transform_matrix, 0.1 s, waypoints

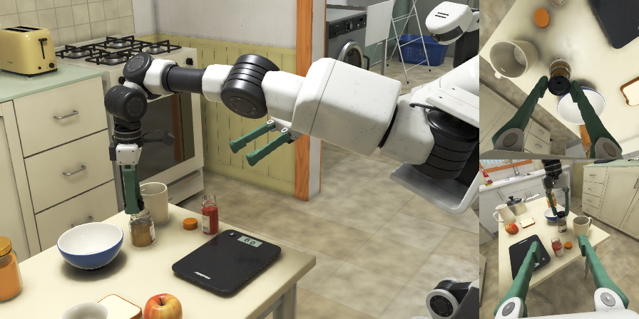R 619 249 192, 41 83 -37, 89 -45 0, 84. L 764 505 114, 3 1 -100, -65 76 -1, 49. Camera -194 1300 723, 57 -73 -38, -79 -61 -3
right matrix: 0.166 0.895 0.415 0.619 0.334 -0.447 0.830 0.249 0.928 0.001 -0.373 0.192; gripper: 0.084
left matrix: -0.758 -0.652 0.031 0.764 -0.652 0.758 0.010 0.505 -0.030 -0.013 -0.999 0.114; gripper: 0.049

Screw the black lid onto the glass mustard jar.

right matrix: 0.166 0.895 0.415 0.619 0.335 -0.447 0.830 0.249 0.928 0.001 -0.374 0.192
left matrix: -0.758 -0.652 -0.007 0.755 -0.652 0.758 0.000 0.497 0.005 0.004 -1.000 0.109; gripper: 0.035
